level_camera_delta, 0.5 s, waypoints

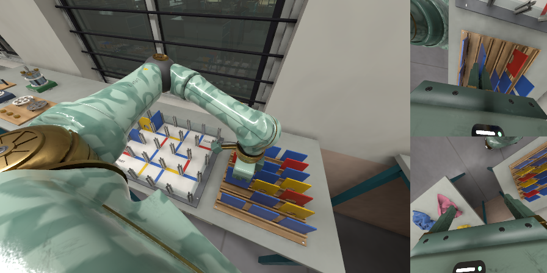R 529 130 -95, 0 100 0, -76 0 65, 110. L 112 423 214, 0 100 0, 37 0 93, 3. Base. Head 41 48. Camera 591, 0 74 67, 100 0 0

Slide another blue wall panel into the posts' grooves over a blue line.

R499500500500500500500 L439463557500500501497 B500500500 E497500
